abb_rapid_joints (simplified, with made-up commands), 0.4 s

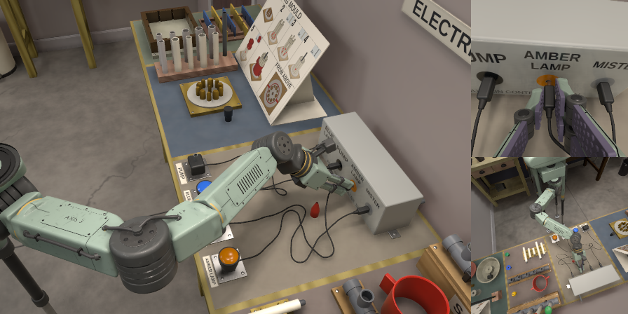R joints 51 103 -97 91 -121 51 56, 966 -81 70, 77 -9 -64, -4 -100 9, 13. Torso joints 592. Base. Camera 491 -636 849, 23 66 -71, 95 -32 1
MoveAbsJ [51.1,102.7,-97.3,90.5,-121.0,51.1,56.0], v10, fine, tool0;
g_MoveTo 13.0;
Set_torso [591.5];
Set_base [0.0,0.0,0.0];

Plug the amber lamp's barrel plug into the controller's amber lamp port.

MoveAbsJ [49.0,101.9,-97.7,86.7,-120.2,50.3,54.0], v40, fine, tool0;
g_MoveTo 0.0;
Set_base [-0.2,0.0,0.0];
